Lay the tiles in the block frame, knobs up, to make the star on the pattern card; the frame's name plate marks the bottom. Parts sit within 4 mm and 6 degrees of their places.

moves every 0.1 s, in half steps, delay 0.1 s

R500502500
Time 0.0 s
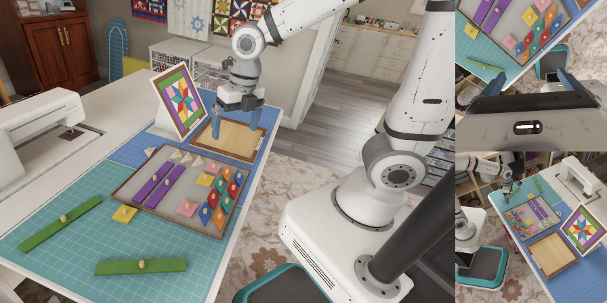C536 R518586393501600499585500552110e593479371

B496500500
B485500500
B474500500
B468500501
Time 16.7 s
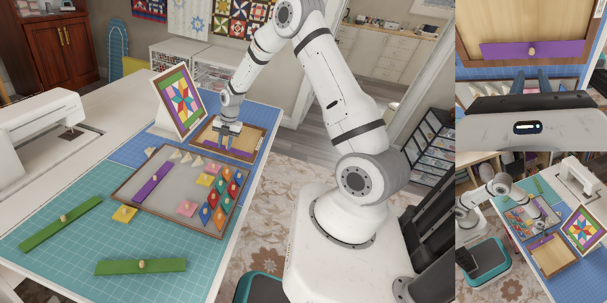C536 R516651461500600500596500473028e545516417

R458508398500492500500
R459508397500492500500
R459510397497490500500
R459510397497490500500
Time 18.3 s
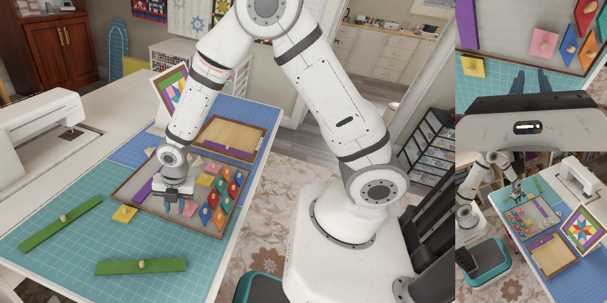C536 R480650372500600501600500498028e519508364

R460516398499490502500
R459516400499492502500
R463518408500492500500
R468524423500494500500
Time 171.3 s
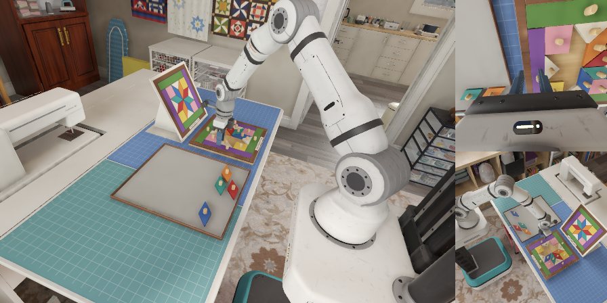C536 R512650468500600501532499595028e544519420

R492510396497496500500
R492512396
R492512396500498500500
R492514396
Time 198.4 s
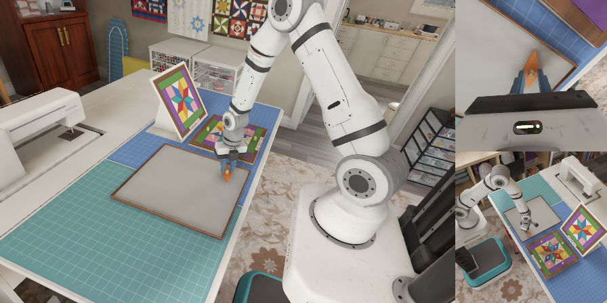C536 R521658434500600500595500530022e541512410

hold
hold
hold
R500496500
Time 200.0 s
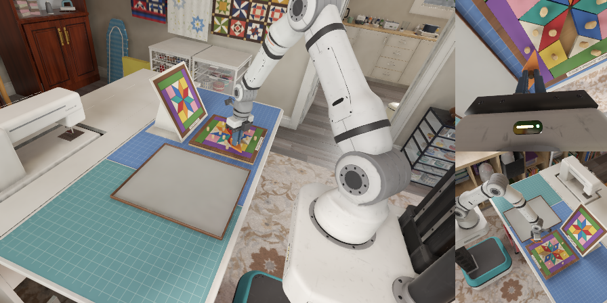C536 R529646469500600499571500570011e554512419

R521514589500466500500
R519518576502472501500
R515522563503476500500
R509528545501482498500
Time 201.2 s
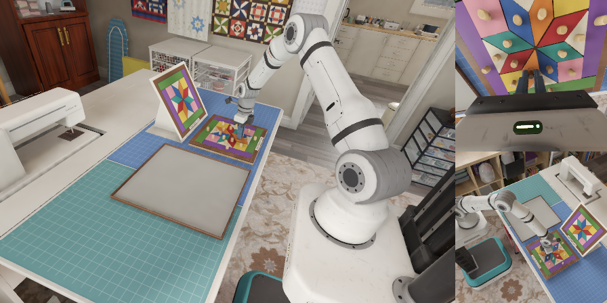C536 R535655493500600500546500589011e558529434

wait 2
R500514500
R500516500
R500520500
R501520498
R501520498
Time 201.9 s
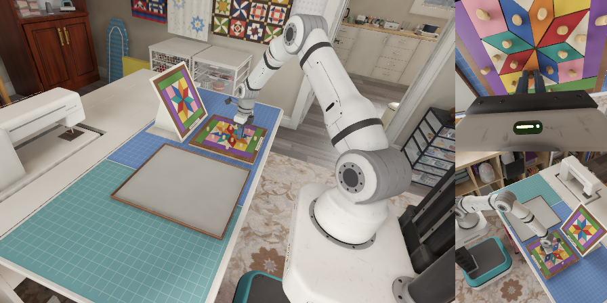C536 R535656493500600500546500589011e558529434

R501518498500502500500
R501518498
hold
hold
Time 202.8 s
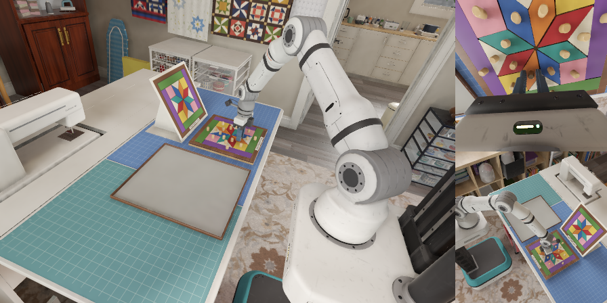C536 R535658493500600500546500589024e558530435

hold
hold
R500504500
R500490500
R501468498
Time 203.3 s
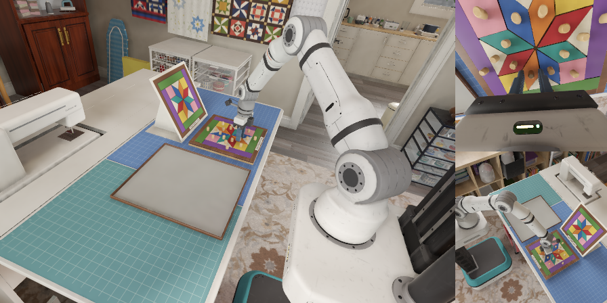C536 R535657493500600500546500589028e558530434

R503448497
R506436487
R511434475
R514436462
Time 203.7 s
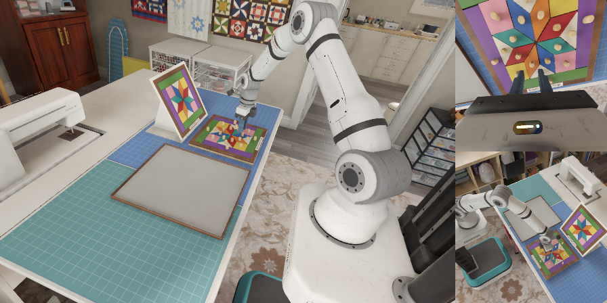C536 R536643491499600500546500589028e560521429

R520438452
R520450449
R520468452
R514486462
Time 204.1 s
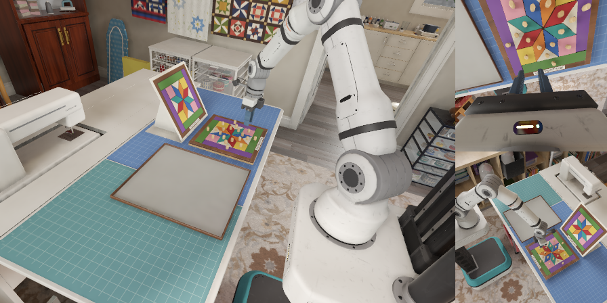C536 R540628481499600501546500589028e564507419

R508500478498500499500
R503510490
hold
hold
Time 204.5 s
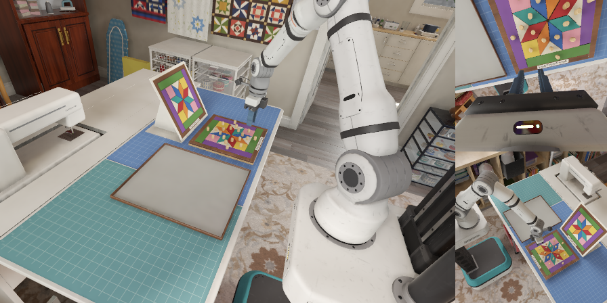C536 R542626476500600500546500589028e566503414

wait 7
R501510498
hold
hold
hold
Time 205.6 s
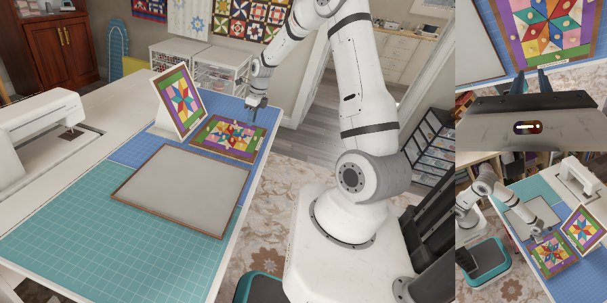C536 R542626476500600500546500589028e566503414

hold
R500512500
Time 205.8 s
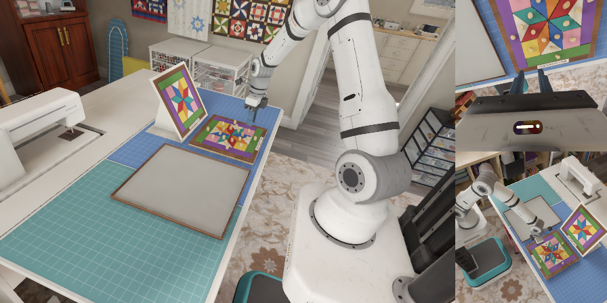C536 R542626476500600500546500589028e566503414

done
